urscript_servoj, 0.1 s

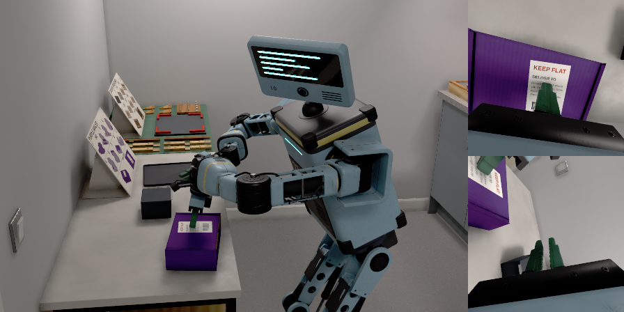R joints 68 67 -70 139 -14 -50 0, 493 -195 175, 92 35 -17, 20 -5 98, 13. L joints 112 15 -97 95 79 -78 66, 498 -2 90, 20 -7 -98, -28 -96 1, 0. Torso joints 452. Base. Camera 761 1591 969, -23 -90 -37, -97 25 -1
servoj([1.1872, 1.1625, -1.2282, 2.4297, -0.2468, -0.8704, -0.0035]) # right
rq_move(225) # right
servoj([1.9481, 0.2589, -1.6905, 1.6654, 1.3831, -1.3560, 1.1527]) # left
rq_move(255) # left
set_torso([0.452])
set_base([0.000, 0.000, 0.0000])

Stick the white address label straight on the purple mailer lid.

servoj([1.1870, 1.1631, -1.2281, 2.4337, -0.2478, -0.8738, -0.0043]) # right
servoj([1.9758, 0.2868, -1.6998, 1.7483, 1.3938, -1.3598, 1.2059]) # left
rq_move(254) # left
set_base([0.000, 0.000, 0.0004])
